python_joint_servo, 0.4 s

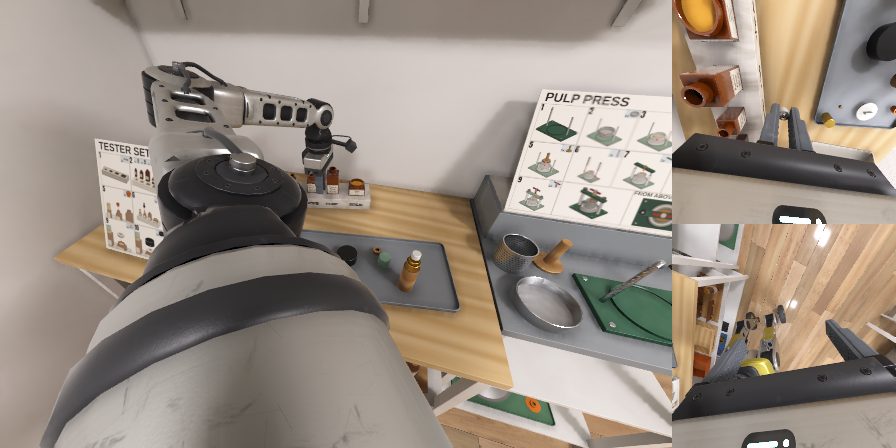R joints -4 122 31 125 -50 91 -135, 292 -278 362, 0 0 -100, 0 -100 0, 110. L joints 72 104 -90 84 96 -73 121, 247 633 115, 0 0 -100, -61 -79 1, 14. Torso joints 476. Base. Head 68 43. Camera 71 77 514, 27 67 -69, 93 -38 0
right.servo_j([-0.063, 2.122, 0.539, 2.174, -0.867, 1.587, -2.359])
right.gripper.move(0.110)
left.servo_j([1.262, 1.821, -1.579, 1.470, 1.684, -1.279, 2.112])
left.gripper.move(0.014)
torso.move(0.476)
base.move(0.000, 0.000, 0.000)
head.move(1.186, 0.755)

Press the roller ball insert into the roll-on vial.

left.servo_j([1.247, 1.758, -1.542, 1.014, 1.772, -1.362, 2.081])
left.gripper.move(0.000)
head.move(1.185, 0.755)
